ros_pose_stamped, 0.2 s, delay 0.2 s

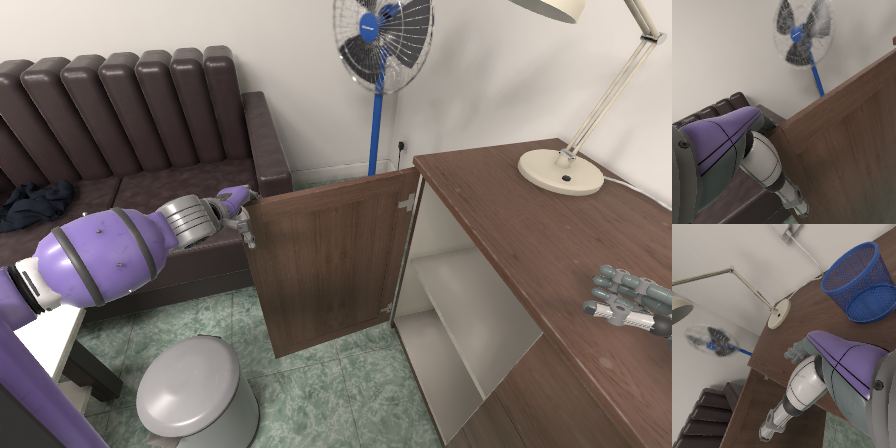R 550 -108 890, 22 96 -16, 91 -26 -31, 96, tips 15 -12 123, 21 106 124, 4 106 125, -13 107 122. L 540 479 732, 39 0 -92, -79 -51 -34, 96, tips 15 12 123, 21 -106 124, 4 -106 125, -13 -107 122. Camera 186 44 1207, 63 39 -67, 53 -85 0
right_pose: {position: {x: 0.5496, y: -0.1084, z: 0.8898}, orientation: {x: -0.663, y: -0.373, z: -0.435, w: 0.482}}
right_gripper: {position: 0.0960}
right_thumb: {thumb_x: 0.0149, thumb_y: -0.0120, thumb_z: 0.1231}
right_index: {index_x: 0.0211, index_y: 0.1056, index_z: 0.1242}
right_middle: {middle_x: 0.0039, middle_y: 0.1063, middle_z: 0.1253}
right_ring: {ring_x: -0.0126, ring_y: 0.1067, ring_z: 0.1216}
left_pose: {position: {x: 0.5400, y: 0.4792, z: 0.7324}, orientation: {x: -0.853, y: 0.483, z: -0.171, w: 0.100}}
left_gripper: {position: 0.0960}
left_thumb: {thumb_x: 0.0151, thumb_y: 0.0120, thumb_z: 0.1231}
left_index: {index_x: 0.0211, index_y: -0.1057, index_z: 0.1242}
left_middle: {middle_x: 0.0040, middle_y: -0.1062, middle_z: 0.1253}
left_ring: {ring_x: -0.0125, ring_y: -0.1069, ring_z: 0.1215}

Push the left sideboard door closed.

right_pose: {position: {x: 0.5494, y: -0.1085, z: 0.8899}, orientation: {x: -0.662, y: -0.373, z: -0.435, w: 0.482}}
left_pose: {position: {x: 0.5035, y: 0.4401, z: 0.7317}, orientation: {x: -0.834, y: 0.515, z: -0.173, w: 0.100}}
left_thumb: {thumb_x: 0.0150, thumb_y: 0.0119, thumb_z: 0.1231}
left_index: {index_x: 0.0211, index_y: -0.1056, index_z: 0.1242}
